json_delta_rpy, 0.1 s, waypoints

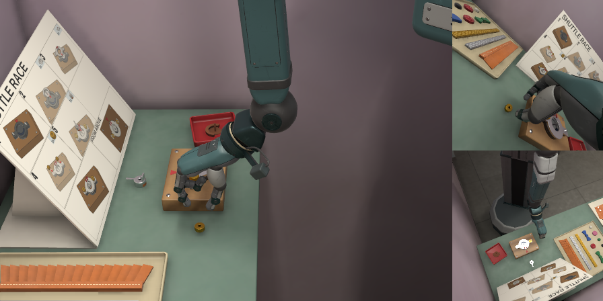R 455 273 57, 8 5 -99, 84 54 10, 15, tips 15 25 125, 16 66 125, 6 43 74. Base. Camera -212 913 861, 54 -59 -60, -75 -65 -4

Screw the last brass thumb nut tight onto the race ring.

{"arm": {"position": {"x": -0.3, "y": 0.1, "z": -1.2}, "rotation": {"roll": 0.2, "pitch": -0.4, "yaw": -0.1}, "grip": 0.13, "thumb": {"thumb_x": 0.0, "thumb_y": 1.6, "thumb_z": 0.2}, "index": {"index_x": -0.1, "index_y": 0.9, "index_z": -0.3}, "middle": {"middle_x": 0.0, "middle_y": 1.0, "middle_z": 0.2}}, "base": {"forward": 0.1, "left": 0.0, "turn_left": 0.0}}
